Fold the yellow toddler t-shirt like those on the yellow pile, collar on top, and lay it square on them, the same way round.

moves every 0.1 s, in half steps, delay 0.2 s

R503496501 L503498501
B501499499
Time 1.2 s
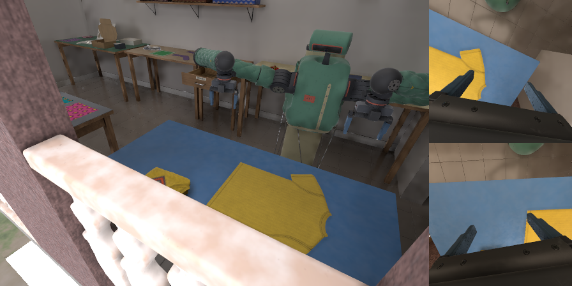C533 R512618512500600500594500465110e483585633 L646615440500600500594500465110e770579456

B505495498
B511490496
B516485493
B520481490
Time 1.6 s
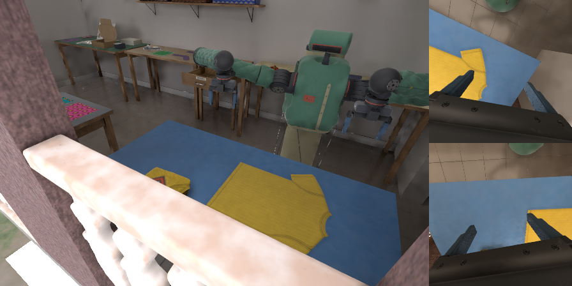C533 R511617512500600500593500464110e482585633 L644615439500600500593500464110e769579455

B525476489
B529472487
B532469485
B534467484
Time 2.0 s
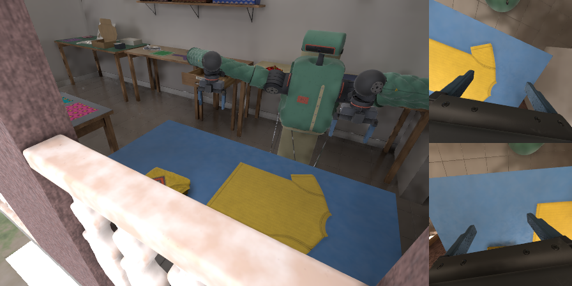C533 R496618511500600500592500462110e472585633 L627615434500600500592500462110e754579448

B536465483
B537463483
B537464483
B537464483
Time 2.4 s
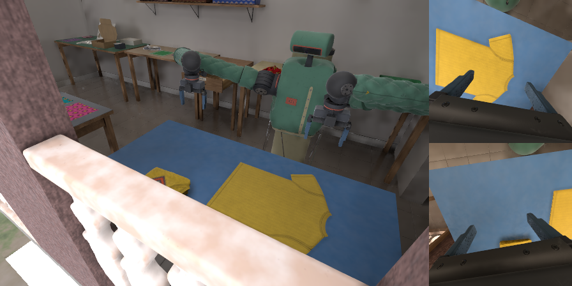C533 R472618511500600500590500457110e455585634 L599615428501600500590500457110e728579436

B536465483
R503498501 B533468484
B531470485
B527474488
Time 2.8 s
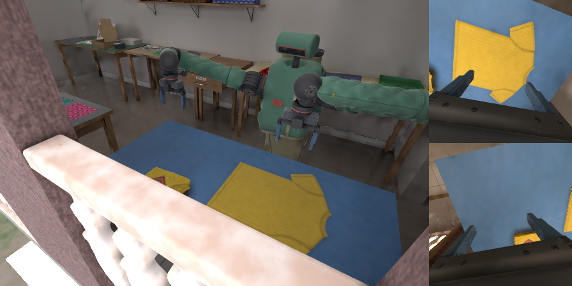C533 R447618512500600500588500453110e436585636 L571615423501600500588500453110e700579425

B523478489
B518483491
B514487494
B509491496
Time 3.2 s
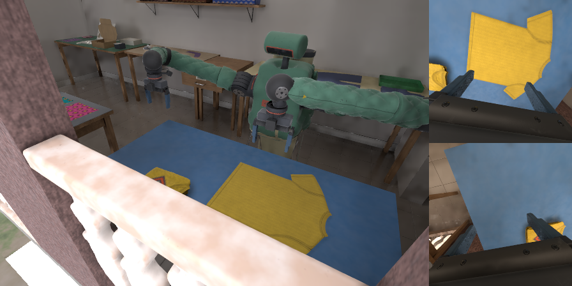C533 R430618514500600500586500449110e422585638 L550615421501600500586499450110e677579417

hold
hold
hold
hold
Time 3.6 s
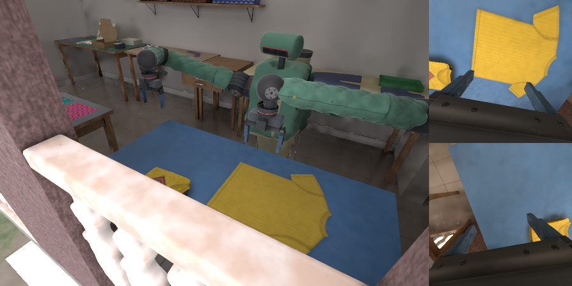C533 R425618515500600500586500449110e418585639 L544615420501600500586499449110e670579415

hold
hold
hold
hold
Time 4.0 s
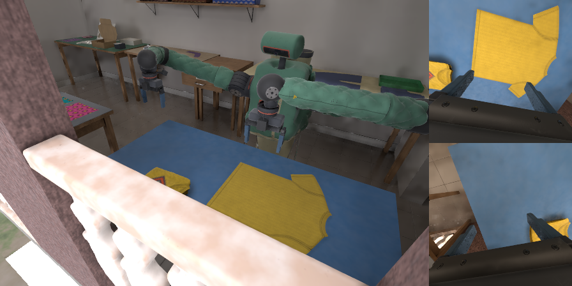C533 R425618515500600500586500449110e418585639 L544615420500600500586500449110e669579415

hold
R503492501 L503494501
R503482501e498480490 L503484501e489490498
R503468501e498464490 L503468501e490474497
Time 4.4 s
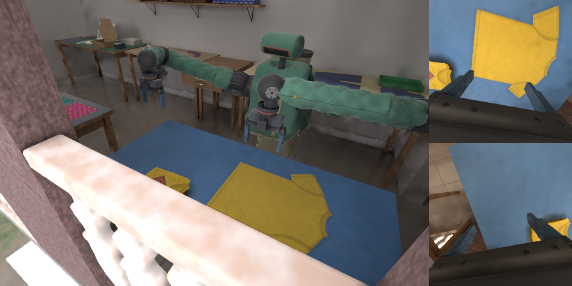C533 R425618515500600500586500449110e418585639 L544615420500600500586500449110e669579415

R504454501e498454488 L503454501e490462497
R504442501e497450486 L504444501e489458498
R503444501e498450488 L504446501e489458498
R503448501e498450488 L503450501e489460498
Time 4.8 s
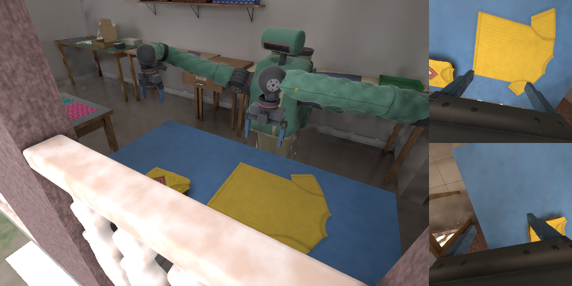C533 R425610515500600500586500449110e418579639 L544608420500600500586500449110e669573415

R503454501e498452488 L503454501e488462496
R503454501e498452488 L503456501e489462498
R503456501e498454488 L503456501e490462497
R504454501e498454488 L503454501e490462497
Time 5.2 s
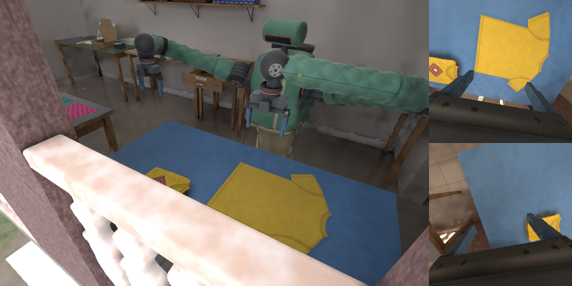C533 R425600515500600500586500449110e418570639 L544598420501600500586500449110e669564415

R504456501e498454488 L504456501e490464497
R503456501e498454488 L504458501e490464497
R503464501e498456490 L503466501e490466495
R504478501e498468490 L503480501e490478495
